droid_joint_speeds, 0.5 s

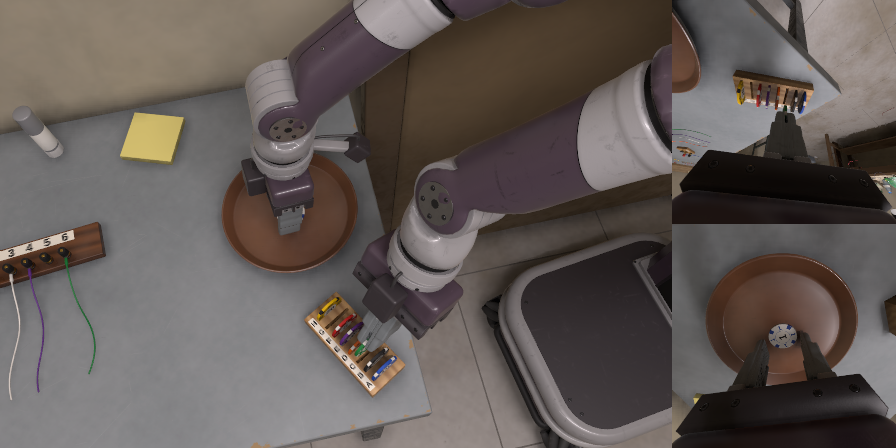R joints 6 89 8 31 1 45 -6, 634 -242 25, 12 0 -99, 0 100 0, 45. L joints -31 81 -10 73 129 -29 -82, 584 -30 80, 41 20 -89, -39 92 2, 2. Torso joints 816. Camera 651 114 727, -10 -40 -91, -95 32 -4

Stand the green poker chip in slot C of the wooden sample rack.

[0.00, 0.07, -0.04, -0.05, 0.00, 0.02, 0.00, 0.52, -0.01, 0.12, 0.00, -0.14, 0.03, -0.04, -0.02, 1.00, 0.000]
